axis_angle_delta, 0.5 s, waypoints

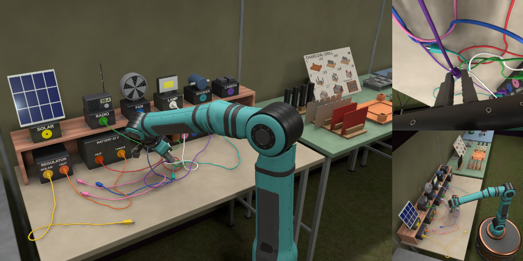R 580 202 77, 21 -52 -83, 93 37 0, 14. Base. Camera -638 446 819, 86 -25 -45, -28 -96 -1

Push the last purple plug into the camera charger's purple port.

position: 1.1 -16.0 11.0; rotation: -0.16 -0.10 0.98 13.2; gripper: 0.0
base: 0.0 0.0 0.0
